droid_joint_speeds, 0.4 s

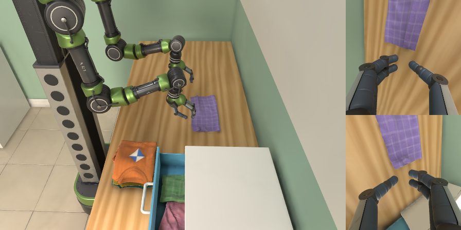R joints -12 0 107 8 -113 22, 505 -131 887, 53 0 -85, 84 -15 52, 22, tips 0 -20 146, 12 19 147, -12 19 147. L joints -8 -2 108 7 -113 17, 502 160 886, 52 0 -85, -84 -15 -52, 22, tips 0 20 146, 12 -19 147, -12 -19 146. Torso joints 688. Base. Camera 470 -1089 1765, -3 74 -67, 100 3 -1

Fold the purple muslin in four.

[-0.03, 0.08, -0.09, 0.11, 0.01, 0.22, 0.48, 0.000, -0.064, 0.000, 0.000, 0.062, 0.000, 0.000, 0.063, 0.000, 0.06, -0.02, 0.03, 0.16, -0.02, 0.10, 0.82, 0.000, 0.000, 0.000, 0.000, 0.000, 0.000, 0.000, 0.000, 0.000, 0.000, 0.000, 0.000, 0.000]
